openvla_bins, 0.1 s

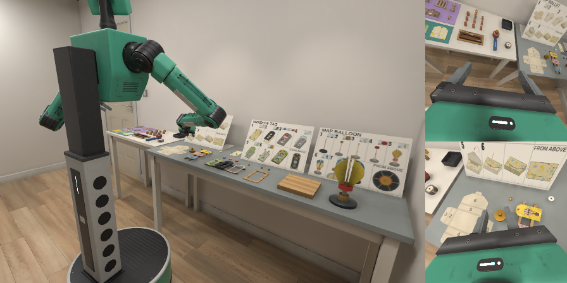R -164 -47 1549, 14 43 89, 98 7 -19, 38. L -822 -250 1634, 59 47 66, 73 4 -69, 110. Base. Camera 500, 2 -97 -26

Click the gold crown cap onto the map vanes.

129 139 132 128 128 128 88 128 128 128 128 128 128 255 128 128 128
